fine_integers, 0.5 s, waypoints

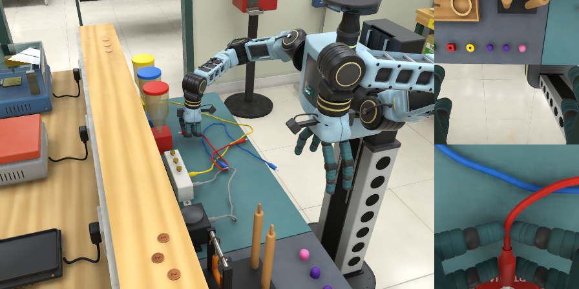R 463 -280 814, 12 0 -99, 0 100 0, 1, tips 19 -8 108, 19 9 108, -19 11 108, -19 -12 107. L 360 415 1167, 0 0 -100, 0 -100 0, 112, tips 19 66 131, 19 -66 131, -19 -66 131, -19 66 131. Base. Camera 780 987 1690, -26 -78 -57, -95 32 1
46296,-28026,81430,76,30183,9,97,1860,-808,10789,1857,909,10805,-1857,1147,10773,-1857,-1188,10709,35965,41472,116678,31403,7,-31,11170,1858,6607,13106,1857,-6609,13104,-1857,-6609,13104,-1857,6609,13104,0,0,0

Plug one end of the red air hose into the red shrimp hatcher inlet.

49413,-27919,81019,-205,30036,60,0,1858,685,9383,1857,-1316,8532,-1857,-949,8656,-1857,842,8673,35987,41457,116670,31410,8,-41,11170,1858,6607,13106,1857,-6609,13104,-1857,-6609,13104,-1857,6609,13104,-6,6,-1
